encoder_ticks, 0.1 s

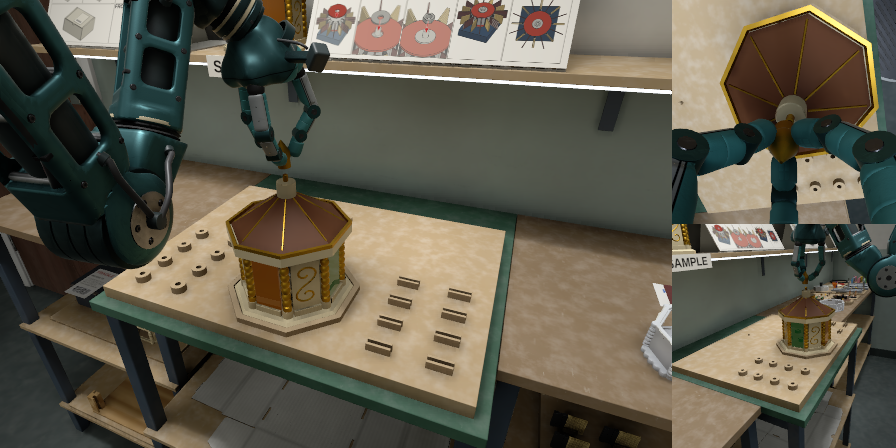R joints 15 13 137 -40 -111 -154, 381 -167 1054, 6 -13 -99, -35 93 -14, 14, tips 0 -15 151, 13 7 152, -14 8 152. Torso joints 752. Base. Camera -156 -240 1242, 87 1 -49, 0 -100 -1
2219,2198,3609,1592,785,299,14,0,-15,151,13,7,152,-14,8,152,752,0,0,2048

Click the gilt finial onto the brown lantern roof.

2223,2189,3606,1603,795,299,16,0,8,138,-16,-10,129,14,-8,130,752,0,0,2048
